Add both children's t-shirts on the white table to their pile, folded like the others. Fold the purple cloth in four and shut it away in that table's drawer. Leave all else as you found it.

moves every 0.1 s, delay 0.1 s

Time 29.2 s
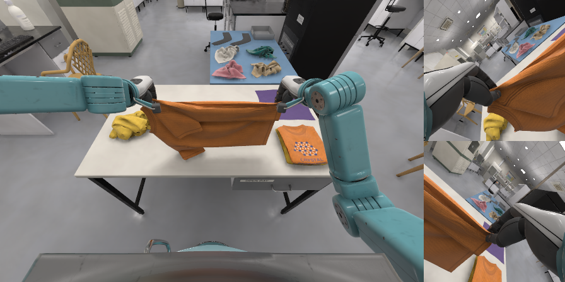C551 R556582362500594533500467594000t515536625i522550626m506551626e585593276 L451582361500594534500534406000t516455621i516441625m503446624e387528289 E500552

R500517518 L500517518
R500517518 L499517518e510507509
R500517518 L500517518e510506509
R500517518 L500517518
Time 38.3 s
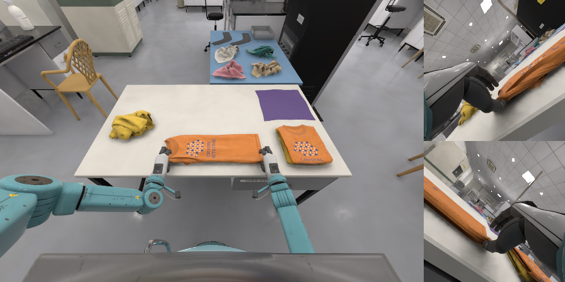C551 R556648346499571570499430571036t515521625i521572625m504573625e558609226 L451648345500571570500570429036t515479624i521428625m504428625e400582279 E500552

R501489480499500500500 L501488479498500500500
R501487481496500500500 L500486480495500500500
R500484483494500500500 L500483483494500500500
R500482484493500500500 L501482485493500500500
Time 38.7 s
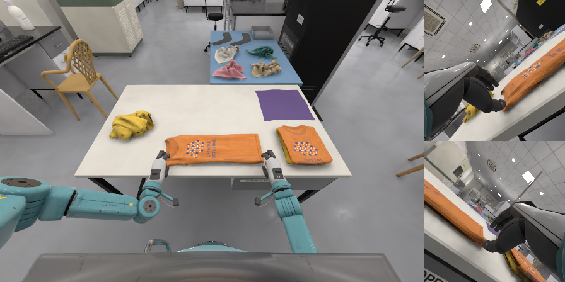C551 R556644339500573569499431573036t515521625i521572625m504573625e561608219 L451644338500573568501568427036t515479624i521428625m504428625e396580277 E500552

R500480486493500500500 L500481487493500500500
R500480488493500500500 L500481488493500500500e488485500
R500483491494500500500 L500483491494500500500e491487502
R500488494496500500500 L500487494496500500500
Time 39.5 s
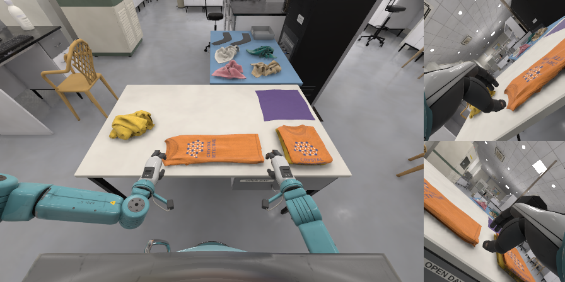C551 R556633330500582558500442582036t515521625i521572625m504573625e573605212 L451633330500582558500558418036t515479624i521428625m504428625e388572276 E500552

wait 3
L500501501
hold
L500500501
hold
hold
B501498503
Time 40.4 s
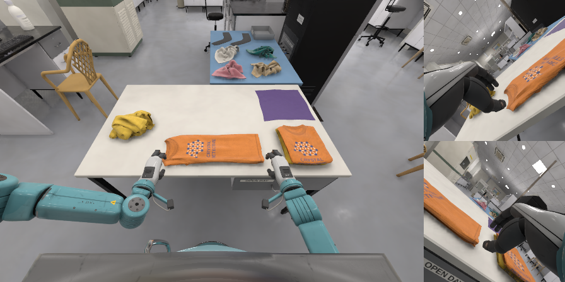C551 R556633330500582558500442582036t515521625i521572625m504573625e573605212 L451633330500582558500558418036t515479624i521428625m504428625e388572276 E500552

B501492510
B502484521
B503476533
B504468543
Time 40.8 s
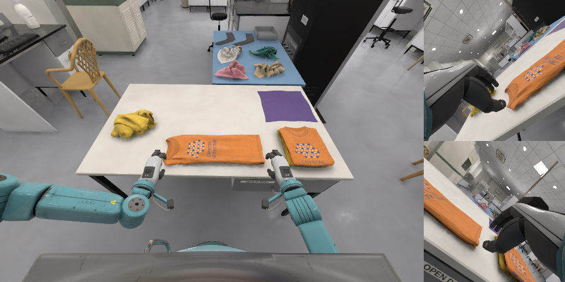C551 R556633330500582558499442582036t515521625i521572625m504573625e573605212 L451633330500582558501558418036t515479624i521428625m504428625e389572276 E500552

B505461552
B506455560
B508450567
B509446572
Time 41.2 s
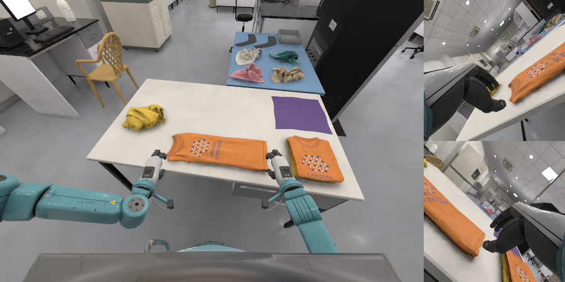C551 R556633330500582558500442582036t515521625i521572625m504573625e573605212 L451633330500581558500558419036t515479624i521428625m504428625e388572276 E500552

B509444576
B509443577
B509443577
B509444576
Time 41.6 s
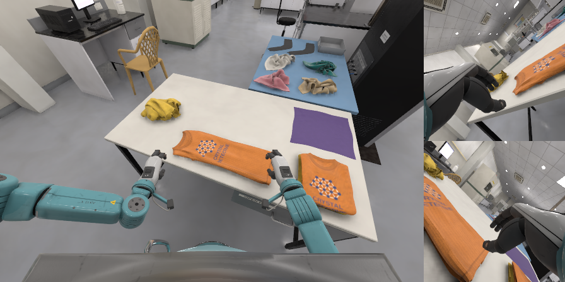C551 R556633330500582558500442582036t515521625i521572625m504573625e573605212 L451633330500581558500558419036t515479624i521428625m504428625e388572276 E500552

R500500501 B509446573
B508450568
B507455561
B505461553
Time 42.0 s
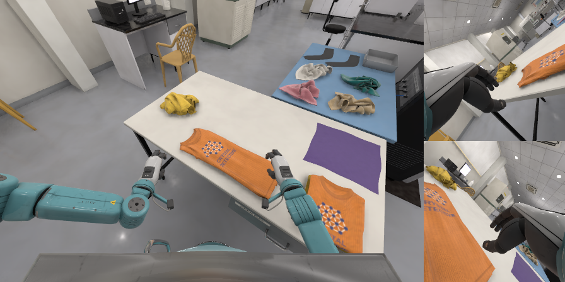C551 R556633330500582558500442582036t515521625i521572625m504573625e575605214 L451633330500582558500558418036t515479624i521428625m504428625e389572274 E500552

B504467544
B503475534
B502483524
B501491513
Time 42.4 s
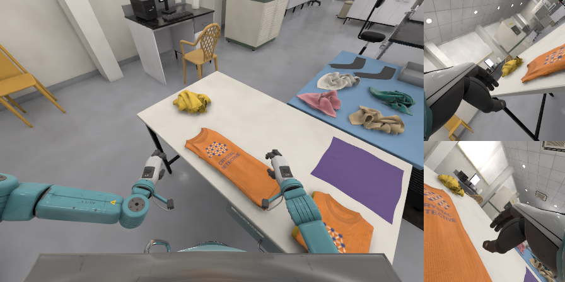C551 R556633330500582558500442582036t515521625i521572625m504573625e572605212 L451633330500581558500558419036t515479624i521428625m504428625e388572276 E500552

hold
hold
hold
hold
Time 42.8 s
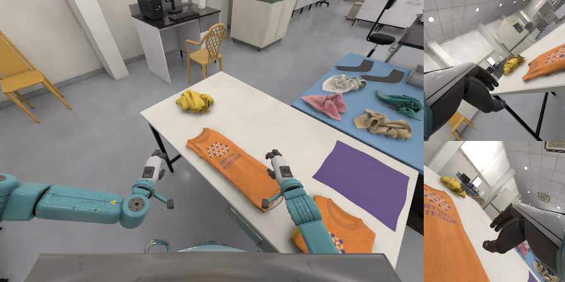C551 R556633330500582558500442582036t515521625i521572625m504573625e573605212 L451633330500582558501558418036t515479624i521428625m504428625e388572276 E500552

hold
R499500504498497500500t500495500i500505500m500505500 L508500500498498499500t500506500i500494500m500494500
R497499509496494500500t500489500i500511500m500511500 L516500501497496498500t500512500i500488500m500488500
R496500514494490499500t500488500i500512500m500512500 L527499502495494498500t500512500i500488500m500488500
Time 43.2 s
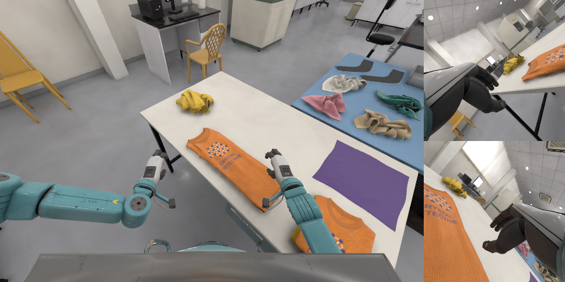C551 R556633332498583556497444583041t515519625i521575626m504575625e575605213 L453633330500582557503557418041t515481624i521425625m504425625e389572277 E500552

R495500517493488499500 L533499503493492497500e530514517
R494500518492487499500 L536499503492492497500e534514518
R493500518491486499500 L535500504492492497500e535514515
R493500517491486499500 L534500503492491496500e535514512
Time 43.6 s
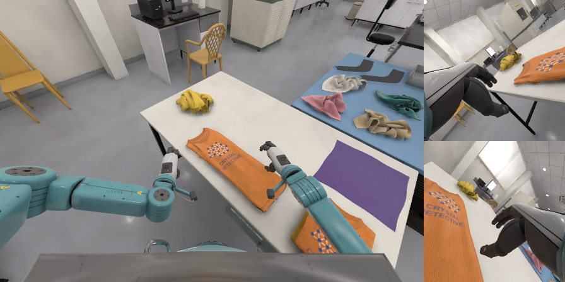C551 R553633338491588547482453586061t515509625i521585625m504585625e591603227 L466633331497588548514548413061t515491624i521415625m504415625e400578283 E500552

R493501516491486499500 L533500503493491496500e536512511
R492502516491486499500 L532500504493491497500
R491501516492486499500 L531500504492492497500
R491501516492486500500 L530500504492492496500
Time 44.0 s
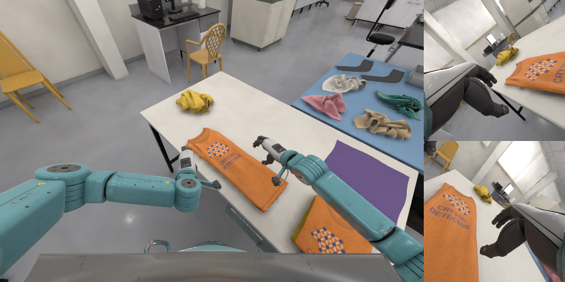C551 R549634344485593532463464586061t515509625i521585625m504585625e604594245 L480633332496593538528537411062t515492624i521415625m504415625e415583287 E500552

R490501515491487500500 L529501505493491496500
R490502515491487499500 L528501505493491496500e534503505
R489503514491486499500 L527501505492492496500
R489504514491487498500 L526502505493493495500
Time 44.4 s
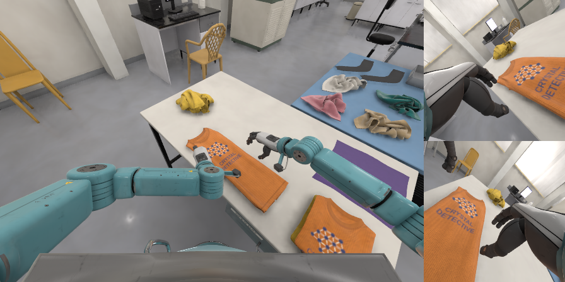C551 R545635350482597517447475581061t515509625i521585625m504585625e608585262 L492634333497596527541525412062t515492624i521415625m504415625e430586289 E500552

R487505514491487498500 L525505504493494494500
R486508513491487497500 L523509505494495493500
R486511512491487497500 L522513506495495492500
R485514511491487497500 L521517506495495492500
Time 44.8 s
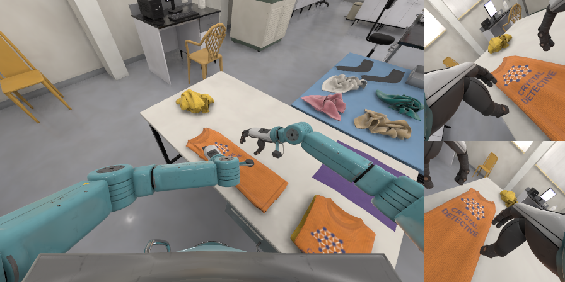C551 R540638355484599501431488572061t515509625i521585625m504585625e602581276 L503637335504598517550513414062t515492624i521415625m504415625e441587289 E500552

R485515511492487497500 L520518505495496492500
R487514509493490497500 L515516504496497494500e514498500
R491510506495493497500 L510512503497497496500e510495503
R495505503498496498500 L506506502498498497500
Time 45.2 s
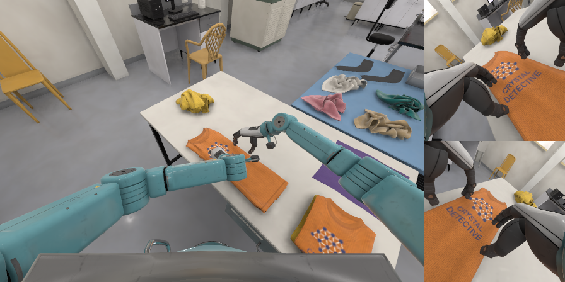C551 R535644359488599487420498560061t515509625i521585625m504585625e589580288 L511644337513599511556502417062t515492624i521415625m504415625e449588287 E500552

R499502501
R500500500500500500500
hold
hold
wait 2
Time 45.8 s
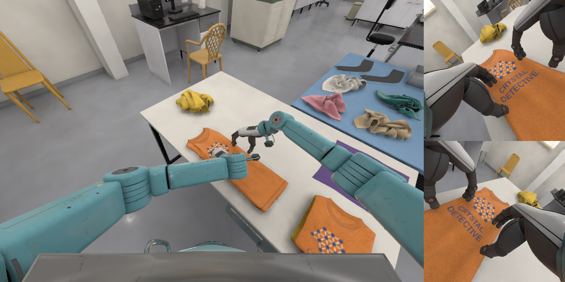C551 R534645359490598486419500558061t515509625i521585625m504585625e585579290 L512645337515598510557500418062t515492624i521415625m504415625e450587288 E500552

R501501499
hold
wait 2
R500503500 L500503500
R499506500 L500506500e501498502
